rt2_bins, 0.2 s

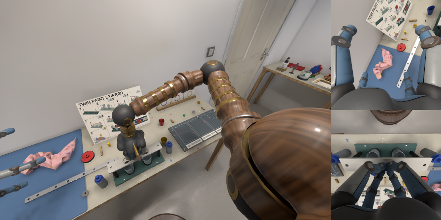R 471 -62 156, 0 0 -100, 71 70 0, 1, tips 0 -9 179, 10 0 179, 0 11 179, -11 0 178. L 576 349 309, 66 -53 -54, -56 -82 12, 195, tips 0 110 179, 110 0 179, 0 -110 179, -110 0 179. Base. Camera 108 -38 775, 64 -35 -68, -48 -88 0

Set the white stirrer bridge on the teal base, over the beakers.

0 127 128 124 128 128 128 255 128 128 128 128 128 128 128 128 128 128 128 128 128 128 128 128 128 128 0 128 128 128 128 128 128 128 128 128 128 128 128 128 128 128
